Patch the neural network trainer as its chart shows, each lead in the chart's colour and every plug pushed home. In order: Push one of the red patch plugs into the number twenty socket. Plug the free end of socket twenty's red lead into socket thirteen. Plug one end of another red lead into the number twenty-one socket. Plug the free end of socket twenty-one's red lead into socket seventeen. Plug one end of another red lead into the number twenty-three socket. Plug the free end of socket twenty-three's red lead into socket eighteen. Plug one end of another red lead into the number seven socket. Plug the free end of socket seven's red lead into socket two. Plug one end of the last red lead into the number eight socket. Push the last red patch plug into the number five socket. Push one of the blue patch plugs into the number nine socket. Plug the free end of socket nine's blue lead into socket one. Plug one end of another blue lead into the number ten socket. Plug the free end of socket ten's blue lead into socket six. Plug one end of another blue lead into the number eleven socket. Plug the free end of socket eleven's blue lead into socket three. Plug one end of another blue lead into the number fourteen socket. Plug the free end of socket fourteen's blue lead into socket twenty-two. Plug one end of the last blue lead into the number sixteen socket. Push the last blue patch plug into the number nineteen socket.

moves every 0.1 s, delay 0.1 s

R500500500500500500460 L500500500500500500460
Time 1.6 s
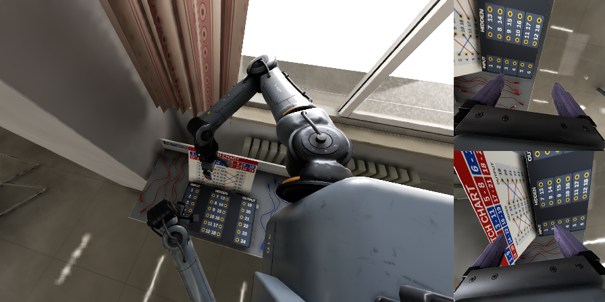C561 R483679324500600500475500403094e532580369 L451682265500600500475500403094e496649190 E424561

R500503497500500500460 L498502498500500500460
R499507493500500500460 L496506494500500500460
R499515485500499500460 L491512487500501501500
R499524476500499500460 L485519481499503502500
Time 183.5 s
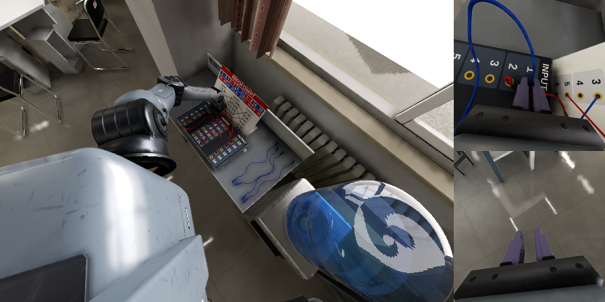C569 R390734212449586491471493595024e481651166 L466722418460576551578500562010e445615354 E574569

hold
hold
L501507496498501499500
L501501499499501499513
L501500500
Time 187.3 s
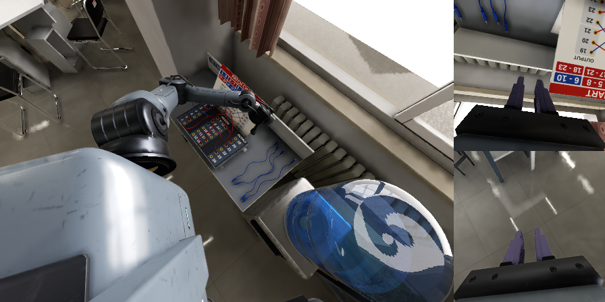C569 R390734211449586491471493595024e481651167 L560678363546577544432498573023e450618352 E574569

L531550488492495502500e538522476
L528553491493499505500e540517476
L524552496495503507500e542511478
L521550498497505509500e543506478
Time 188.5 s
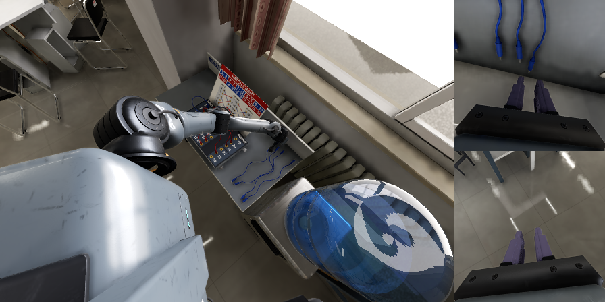C569 R390734211449586491471493595024e481651167 L585722355532589531431500572023e489630329 E574569

hold
L499504500503500497497
L499509500506501493500
L498514499510502489500
L498516498513502486500
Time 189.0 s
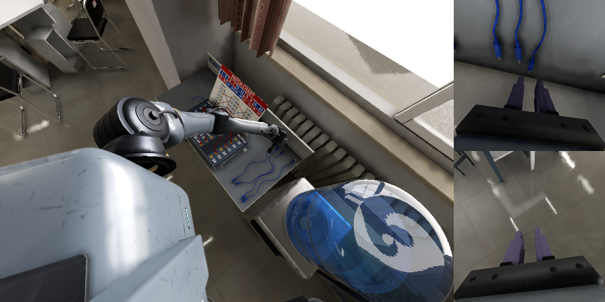C569 R390734211449586491471493595024e481651167 L585724355537586535431500573023e487631329 E574569

L498516498513502485500
L499515498512502486500
L500510500509501490500
L500507499
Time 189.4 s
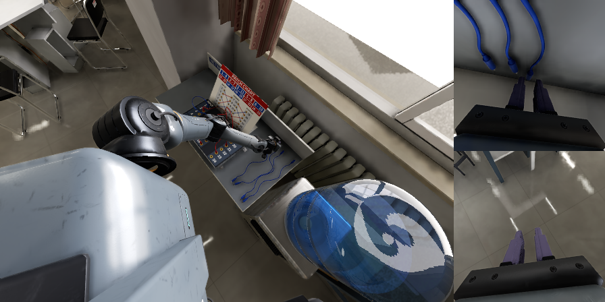C569 R390734211449586491471493595024e481651167 L584731355554569548433500575020e485636324 E574569

L500505500502500498500
L500504501501500499479
hold
hold
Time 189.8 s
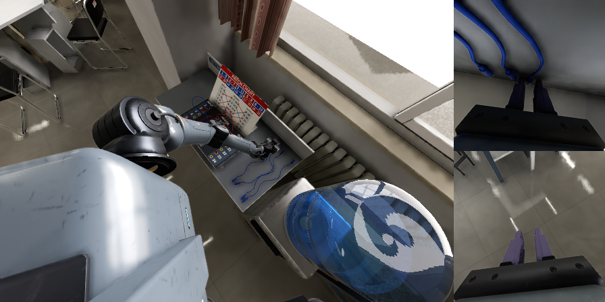C569 R390734211449586491471493595024e481651167 L584734355558564551434500575020e487637319 E574569

hold
hold
hold
hold
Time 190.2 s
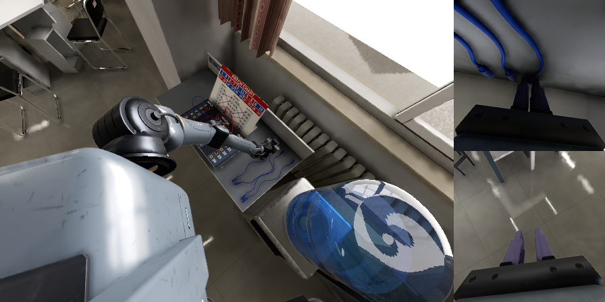C569 R390734211449586491471493595024e481651167 L584734355557564551434500575010e487637319 E574569

hold
L500497500
L499492499
L497484499500501501500
L496476498501502502500
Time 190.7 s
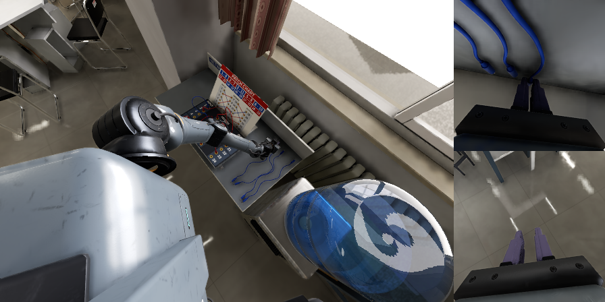C569 R390734211449586491471493595024e481651167 L583731354557565550434500575010e485637321 E574569

L495466497502506504500e476487536
L492458493504511507500e474480542
L489452492507517510500e473474543
L487451489509522513500e475469541
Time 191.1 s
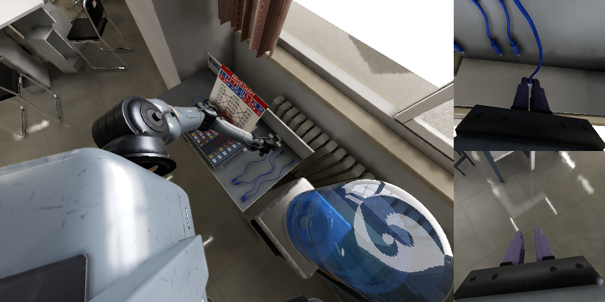C569 R392730212449586492472493596024e482648166 L584712350558567546445491583010e478628335 E574569

L485450489512527515500
L484450490513530515500
L482453490514533515500
L480455490514535515500
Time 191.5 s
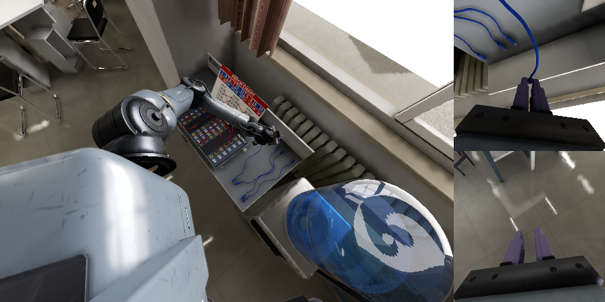C569 R390734211449586491471493595024e481651167 L573693347560572535487466593010e464617353 E574569

L478456492513536514500
L475458493512536513500
L471461494512537512500
L467463494512538510500
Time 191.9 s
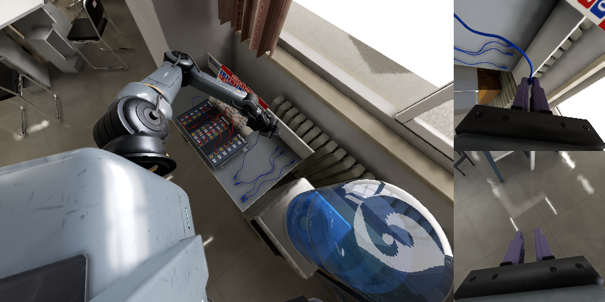C569 R390734211449586491471493595024e481651167 L563674343559579517543451576010e456599363 E574569

L463467495511538508500
L459472497511538507500
L456478499511539504500
L454484501510539502500
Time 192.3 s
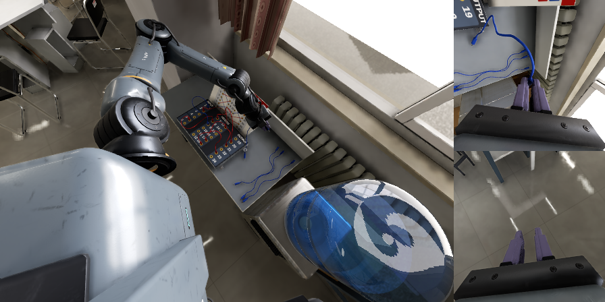C569 R390734211449586491471493595024e481651167 L546660341554584499580448530010e444579368 E574569

L451491502511538500500
L451496503511537497500e469454489
L450502505512536496500
L451505508513534494500
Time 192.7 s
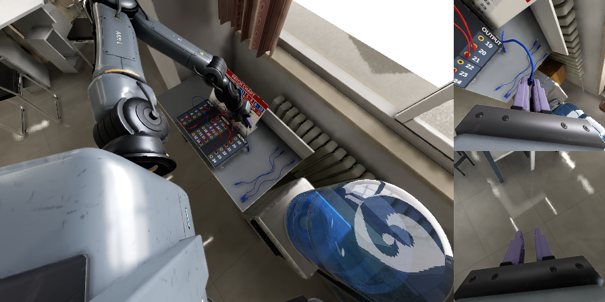C569 R392730212449586491472493596024e482648166 L527653341550585483580447471010e432553366 E574569

L451508509514533493500
L453511511515532492500
L454514513516532492500
L454517514516531491500
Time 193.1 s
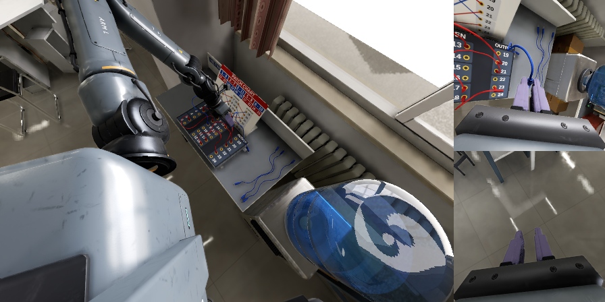C569 R392730212449586491472493596024e482648166 L505657346549584477548452427010e426539360 E574569

L454520516516531490500
L455523518517530490500
L457527521517528490500
L460532525516526490500
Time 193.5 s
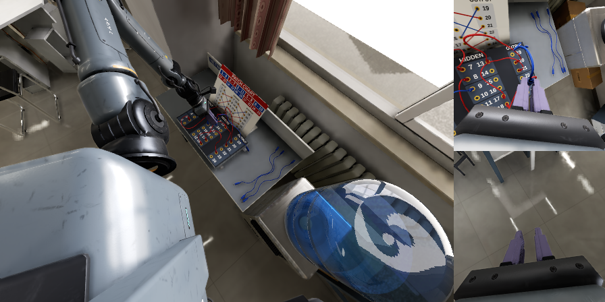C569 R392730212449586491472493596024e482648166 L485666353551582475502470405010e426536359 E574569

L464536530514522489500
L470538533512518490500
L474541532510513491500
L477543530508508492500
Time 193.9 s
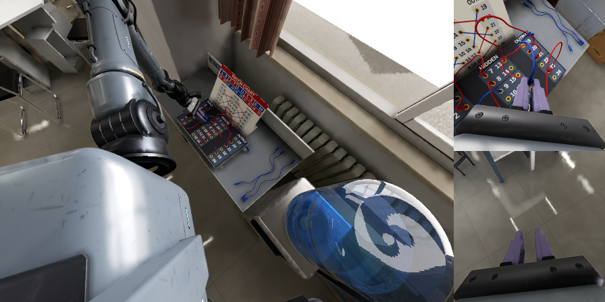C569 R392730212449586492472493596024e482648166 L470683367555579474468491406010e429550364 E574569

L481545525505504495500
L486546519503501497500
L492543512
L496537506
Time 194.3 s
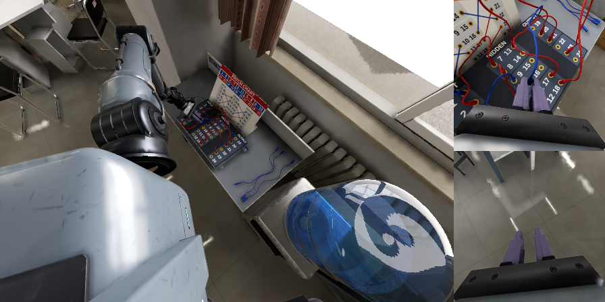C569 R392730212449586492472493596024e482648166 L462702377559576474461500408010e434576366 E574569

L500526503
L500516501
L500507501500500500500
L500502501
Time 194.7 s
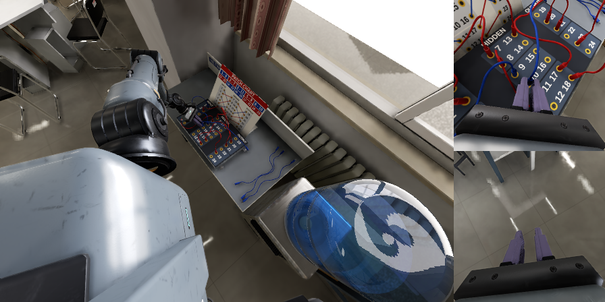C569 R392730212449586491472493596024e482648166 L462712378560576475462500408010e436591362 E574569

hold
hold
L501502500
L501504500
L500505500
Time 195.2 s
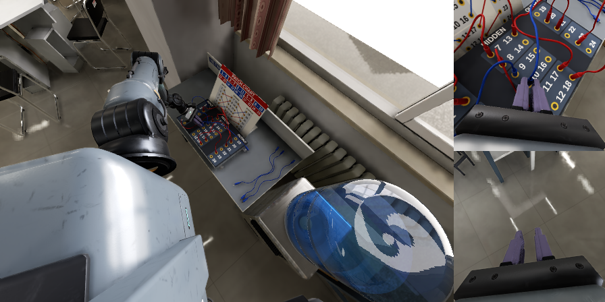C569 R392730212449586492472493596024e482648166 L462713378560576475462500408010e436593362 E574569

L500504500
L500504500
L500504500
L500504500
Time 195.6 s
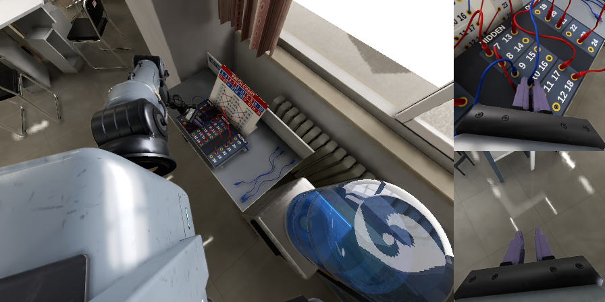C569 R392730212449586492472493596024e482648166 L462715378560576475462500408010e436595361 E574569

L500504500
hold
hold
L500508498501500502500
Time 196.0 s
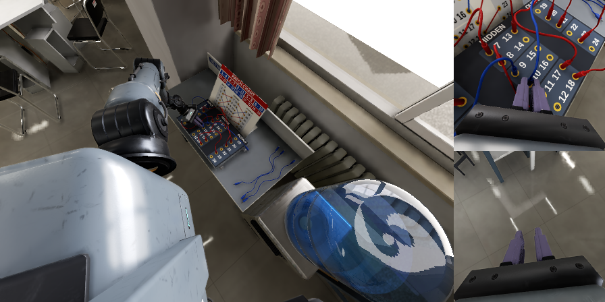C569 R392730212449586492472493596024e482648166 L462715378560576475461500408010e436597360 E574569

L499513498
L499515497501499503500
L499517496502499504500
L499516496
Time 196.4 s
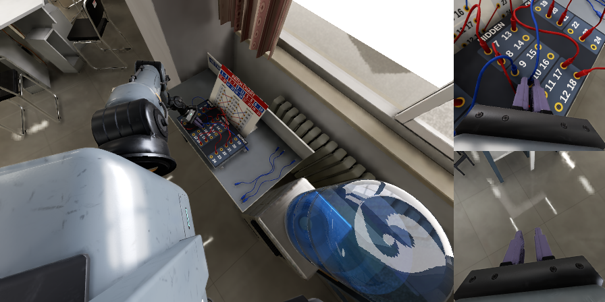C569 R392730212449586492472493596024e482648166 L462717378560576475461500408010e436599359 E574569

L499515496
hold
hold
L500507498500499502500
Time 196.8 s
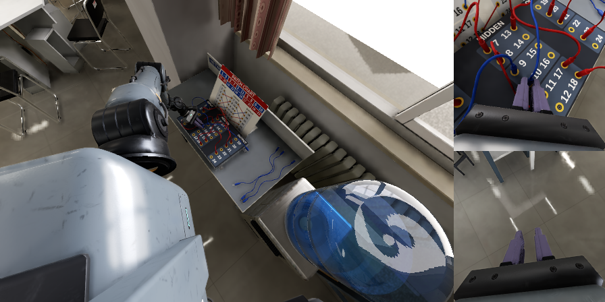C569 R392731212449586492472493596024e482648166 L462718378560576475461501408010e436599358 E574569

L500501500500499501513
L500500500
hold
L500500500500500500500
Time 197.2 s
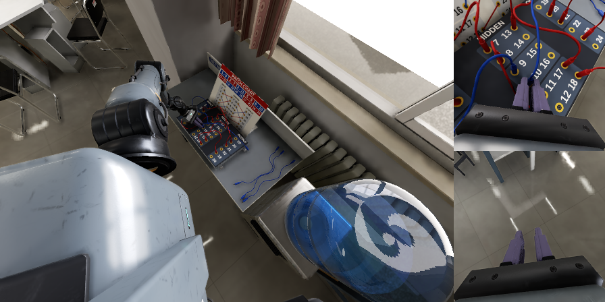C569 R392730212449586492472493596024e482648166 L462718378560576475462500408010e436599359 E574569

hold
L500500500
hold
hold
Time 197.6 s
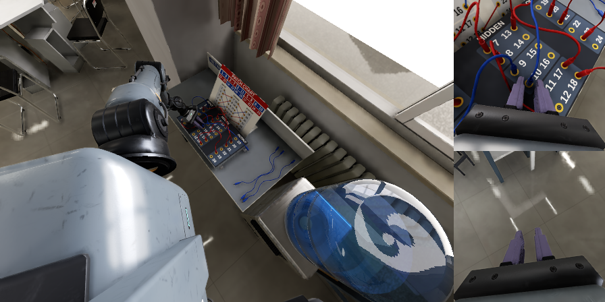C569 R392730212449586491472493596024e482648166 L462718378560576475462500408023e436599359 E574569

hold
L496495501500500501500
L492489503
L488482507501500504500
L483475508503500507500
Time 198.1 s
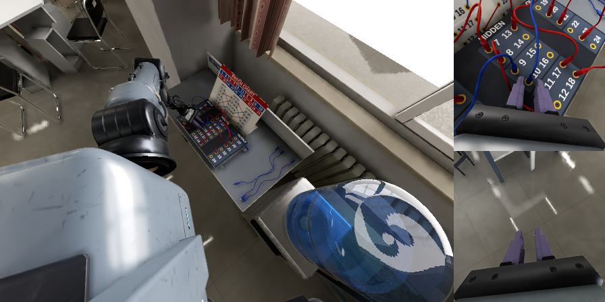C569 R392730212449586492472493596024e482648166 L461715379559577476462500408023e435596360 E574569

L481465510504500510500
L485461506503499512500
L507463496499494510500
L532470487492487508500
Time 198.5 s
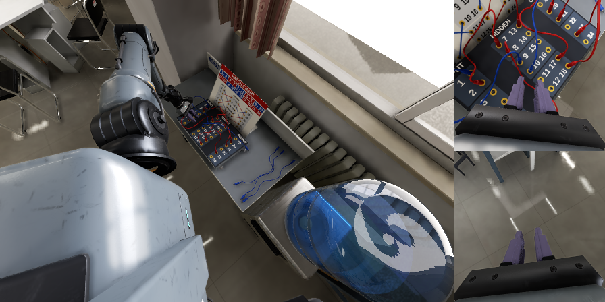C569 R392730212449586492472493596024e482648166 L453701382548586481463500407023e433571366 E574569

L542478487485477507500
L540483492480469507500
L535487496478465509500
L531489498477465510500
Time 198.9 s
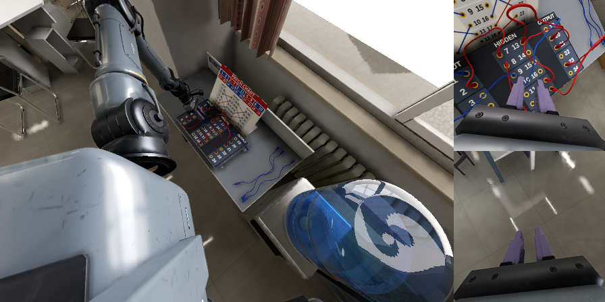C569 R392730212449586492472493596024e482648166 L469690377544587478496478403023e430557365 E574569

L529490499477465510500e496503499
L528490499476466512500
L528490499475467513500
L527491500475467513500
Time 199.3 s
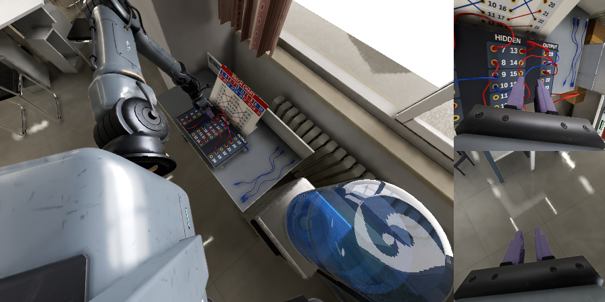C569 R392730212449586491472493596024e482648166 L482686376543585471550451429023e429558365 E574569

L528491499475468515500
L529492497475469516500
L530494496475470518500
L531495494475472520500
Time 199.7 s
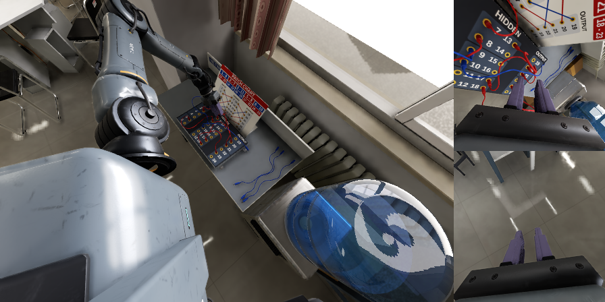C569 R392730212449586492472493596024e482648166 L494682376541582460584449483023e433562366 E574569

L533498490477474523500
L535501486480477526500
L536506481487481529500
L534511477494486531500
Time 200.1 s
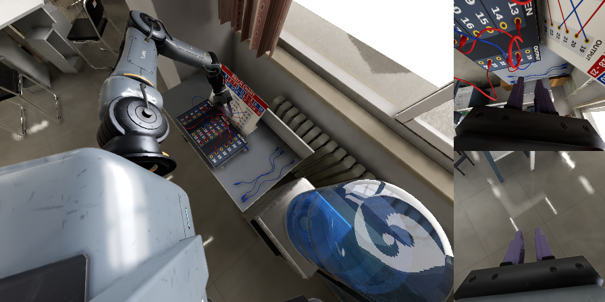C569 R392730212449586492472493596024e482648166 L509681371532578447593484532023e444573368 E574569

L531516473503490531500
L528519471511494529500
L525522471518497525500e547513491
L521523473524499520500e544513489
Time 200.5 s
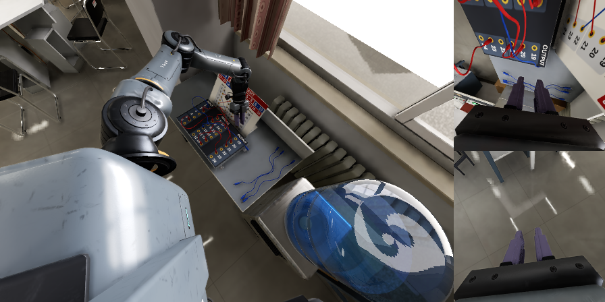C569 R392730212449586492472493596024e482648166 L523687360503588453584524549023e465584366 E574569

L520525474527500514500e540516486
L519528473528502509500
L518532472529505505500
L519534472527507502500
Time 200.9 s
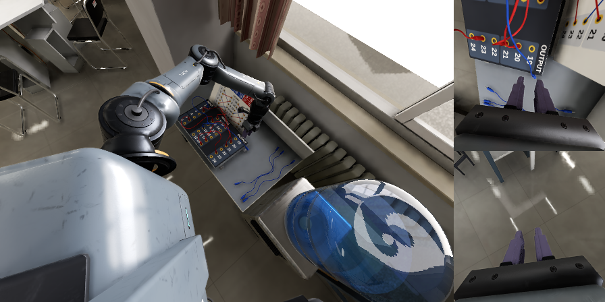C569 R390734211449586491471493595024e481651167 L529702349482598489577521560023e480595361 E574569

L517533474522507501500
L514530479517506500500
L510523487510505499500
L507514494504503500500
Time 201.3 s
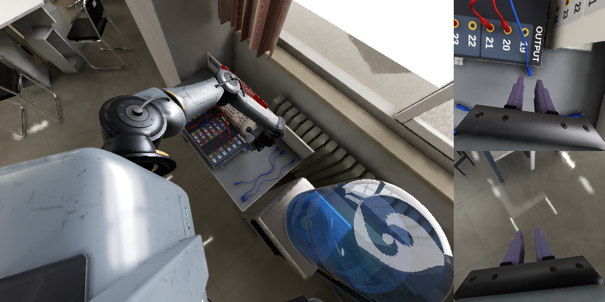C569 R390734211449586491471493595024e481651167 L536716338481595525583502556023e497606346 E574569

L503506499
hold
hold
hold
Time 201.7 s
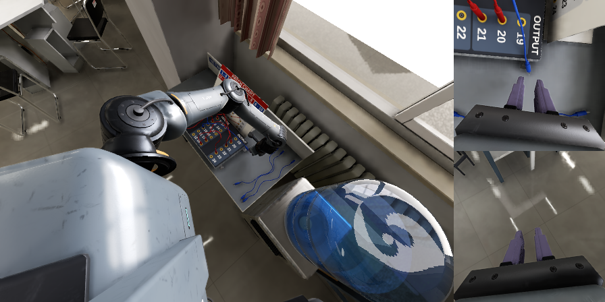C569 R390734211449586491471493595024e481651167 L538720336481594529584500554023e501609342 E574569

L498505502497495497500
L497510505494490494500
L494514508491485491500
L494516508489481489500
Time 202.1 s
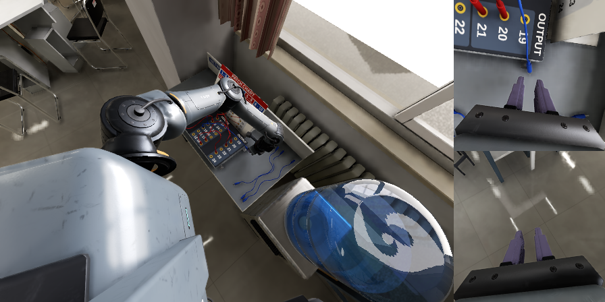C569 R390734211449586491471493595024e481651167 L538722337484596523580499560023e497609344 E574569

L493516509488480488500
L493514508489482489500
L494509507493488493500
L495506504497495496500
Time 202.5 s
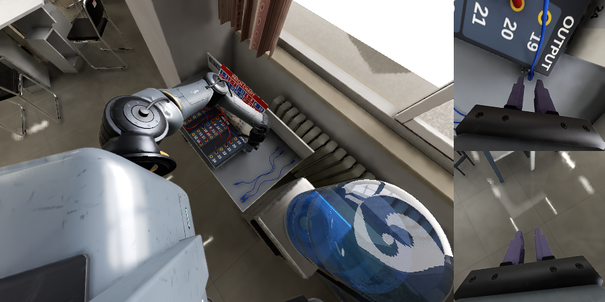C569 R392731212449586492472493596024e482648166 L538725339496600504561499580023e487606351 E574569

L497504502
L496503502500499500477
L498502502
hold
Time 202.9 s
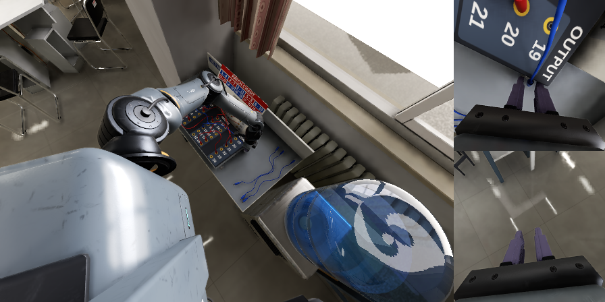C569 R392731212449586491472493596024e482648166 L536727341499600501556500583023e484607352 E574569

hold
hold
hold
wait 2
L499494500e500494504
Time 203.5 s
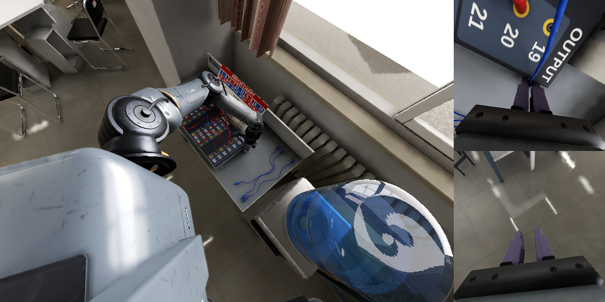C569 R390734211449586491471493595024e481651167 L533731342499600501555500583010e480610353 E574569

L497486501499501500500
L496474503499502499500
L492463504498503498500
L486451508496508495500
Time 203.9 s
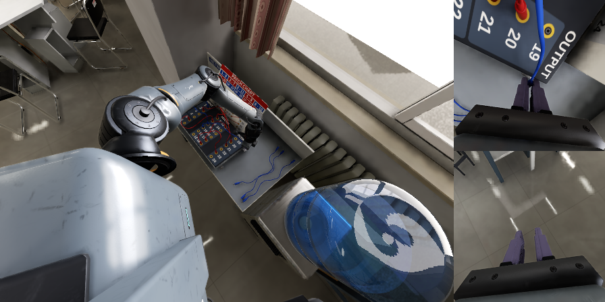C569 R392730212449586491472493596024e482648166 L535721341500600500558500582010e481602356 E574569

L482445509493513492500
L478447510490518488500
L475453510488522484500
L471458512489523480500
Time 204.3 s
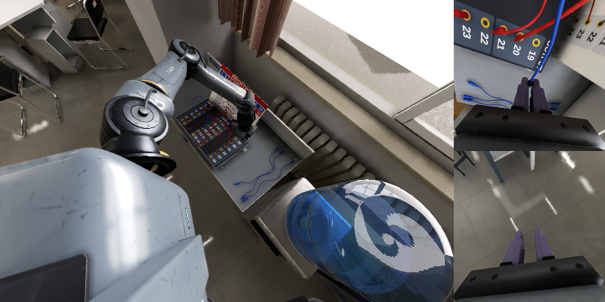C569 R392730212449586491472493596024e482648166 L527699345511599490572499570010e462586366 E574569

L468462514490523476500
L465469515494520474500
L463474516498515472500
L463481515504511473500e466467489
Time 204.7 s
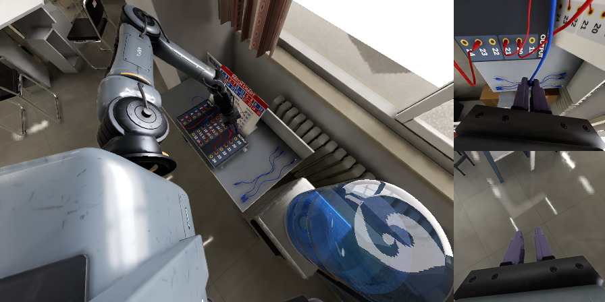C569 R392730212449586491472493596024e482648166 L513682351535588469588480544010e437566367 E574569

L464486516509507475500e473476489
L463490516515502478500
L460492517520499483500
L457492518526496490500
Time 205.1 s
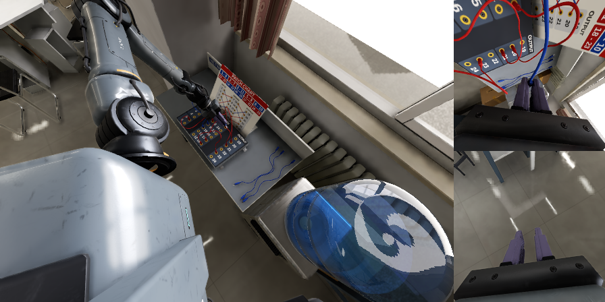C569 R392730212449586491472493596024e482648166 L497675358562574474578444529010e424553363 E574569

L456492519530494498500
L455493520530493506500
L454494520529493512500
L454495520527495517500
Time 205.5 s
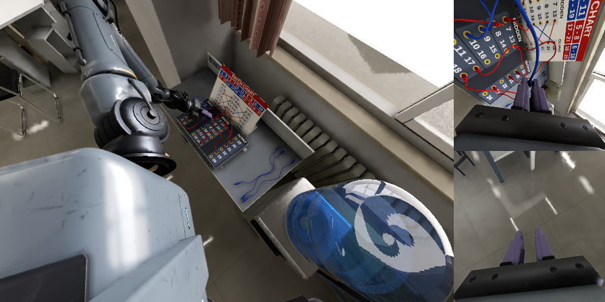C569 R392730212449586491472493596024e482648166 L477672367566574511574433507010e419546359 E574569

L454495520525496522500
L454496520523497525500e496492495
L453499520520498526500e498497498
L451508521516498526500e502507503
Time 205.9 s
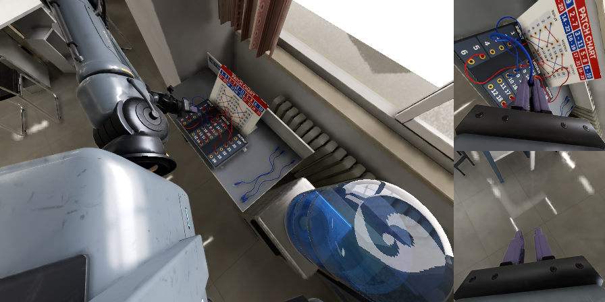C569 R392730212449586491472493596024e482648166 L457669376540580545591460490010e417540357 E574569

L451520521513498524500e508521510
L460536518509499517500e522538520
L472550513505500510500e534555524
L483559507503499505500
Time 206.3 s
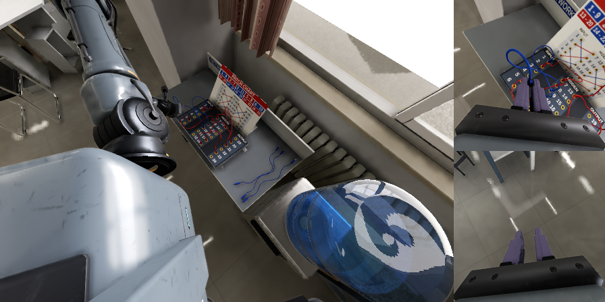C569 R392730212449586492472493596024e482648166 L436678385512577562599495487010e422549361 E574569

L490561503501499502500
L495555501
L499545500
L500531500
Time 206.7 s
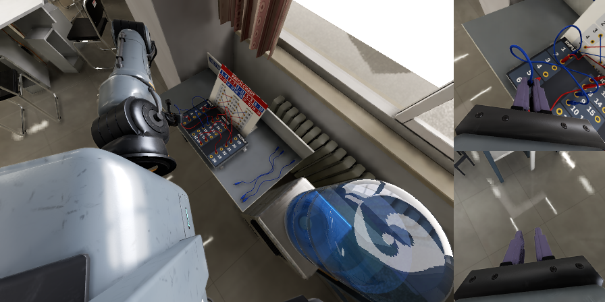C569 R392730212449586491472493596024e482648166 L430703387509576564599500487010e434576366 E574569

L501519500e502516497
L500509500
hold
hold
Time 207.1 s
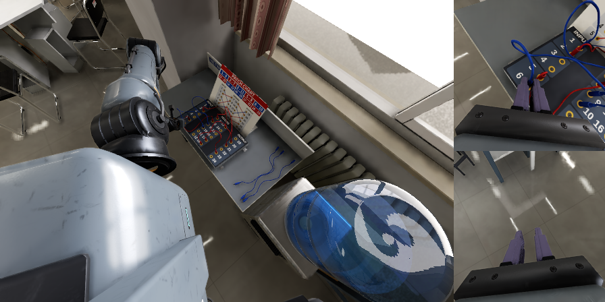C569 R392730212449586491472493596024e482648166 L430712387508576564599500487010e436584364 E574569

hold
hold
L501502499
L501504499
L501505499
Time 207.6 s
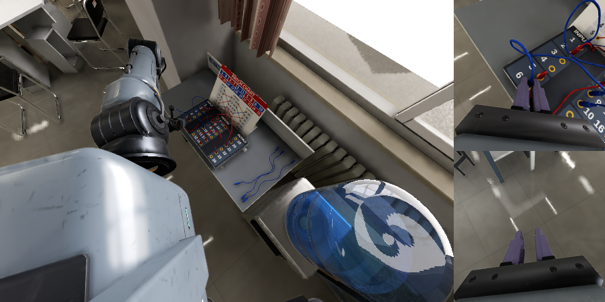C569 R392730212449586492472493596024e482648166 L431713387509576564599500487010e436585364 E574569

L500505500
L500504500
L500504500
L500504500
